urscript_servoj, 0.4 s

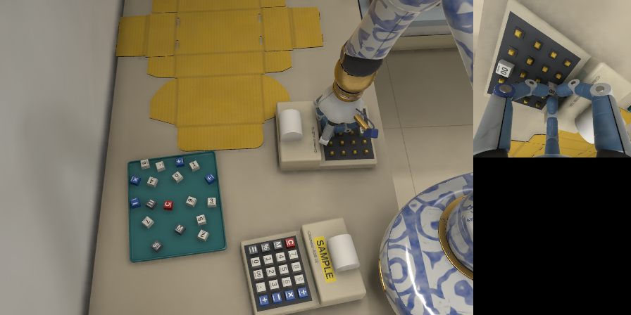R joints 54 38 -7 127 37 15 -96, 264 -308 42, 10 0 -99, 99 1 10, 14, tips 0 -14 133, 13 8 133, -12 7 133. Torso joints 592. Base. Camera 453 251 974, 2 -48 -88, -100 4 -4
servoj([0.9431, 0.6705, -0.1179, 2.2094, 0.6503, 0.2695, -1.6707])
rq_move(231)
set_thumb([0.000, -0.014, 0.133])
set_index([0.013, 0.008, 0.133])
set_middle([-0.012, 0.007, 0.133])
set_torso([0.592])
set_base([0.000, 0.000, 0.0000])

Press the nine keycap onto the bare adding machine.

servoj([0.7507, 0.7185, -0.2696, 2.1645, 0.5900, 0.3209, -1.5235])
rq_move(250)
set_thumb([0.000, -0.010, 0.132])
set_index([0.008, 0.005, 0.131])
set_middle([-0.007, 0.004, 0.131])
set_base([0.000, 0.000, -0.0003])
